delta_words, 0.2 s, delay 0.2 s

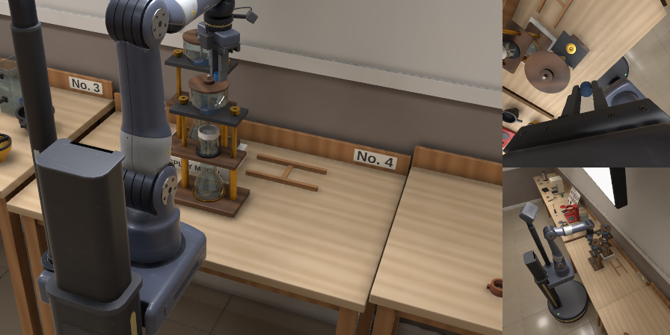R -54 696 1483, 1 100 0, 63 -1 -78, 23. Base. Camera 1878, 2 55 84, 100 -4 0

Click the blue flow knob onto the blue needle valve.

R left 38 up 7 away 75 ccw 10 tipleft 1 close 22 B500500500
